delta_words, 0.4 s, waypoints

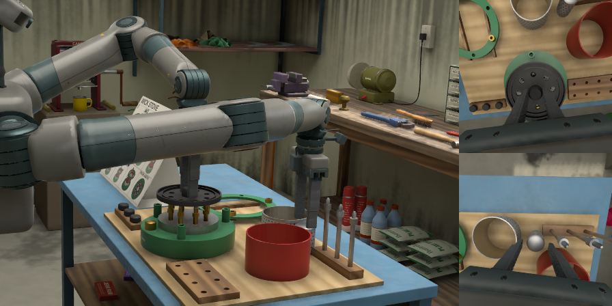R 205 548 1730, 0 100 0, 28 0 -96, 68. L -80 493 1751, -1 100 0, 42 0 -91, 36. Base. Camera 646, 1 22 98, 100 -4 0

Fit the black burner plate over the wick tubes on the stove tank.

R right 0 L left 1 down 6 tipaway 0 close 10 B500500500
